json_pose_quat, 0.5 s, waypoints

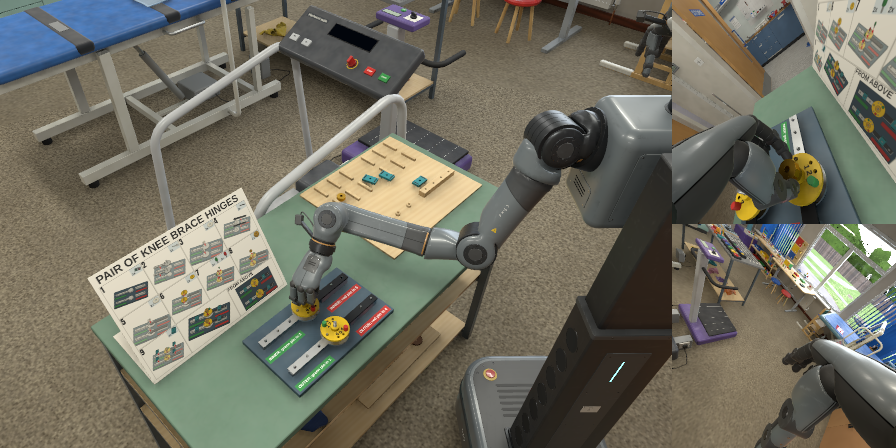R 472 -153 475, -1 -1 -100, 94 -34 0, 96, tips 17 -13 122, 29 106 123, 6 107 125, -18 107 121. L 0 745 86, -1 0 -100, 87 -49 0, 13, tips 17 -25 123, 25 -65 125, 6 -44 74, -13 -40 66. Base. Camera -823 680 1142, 72 -1 -70, -1 -100 0
{"right": {"position": [0.472, -0.153, 0.475], "rotation": [0.002, 0.820, 0.572, -0.005], "gripper": 0.096, "thumb": [0.017, -0.013, 0.122], "index": [0.029, 0.106, 0.123], "middle": [0.006, 0.107, 0.125], "ring": [-0.018, 0.107, 0.121]}, "left": {"position": [0.000, 0.745, 0.086], "rotation": [0.001, 0.862, 0.507, -0.004], "gripper": 0.013, "thumb": [0.017, -0.025, 0.123], "index": [0.025, -0.065, 0.125], "middle": [0.006, -0.044, 0.074], "ring": [-0.013, -0.040, 0.066]}, "base": [0.000, 0.000, 0.000]}

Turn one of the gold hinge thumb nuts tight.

{"right": {"position": [0.472, -0.154, 0.475], "rotation": [0.002, 0.820, 0.573, -0.004]}, "left": {"position": [0.000, 0.749, 0.086], "rotation": [0.002, 0.999, -0.050, -0.002], "gripper": 0.000, "thumb": [0.019, -0.041, 0.119], "index": [0.024, -0.050, 0.119], "middle": [0.006, -0.044, 0.069], "ring": [-0.013, -0.040, 0.061]}}
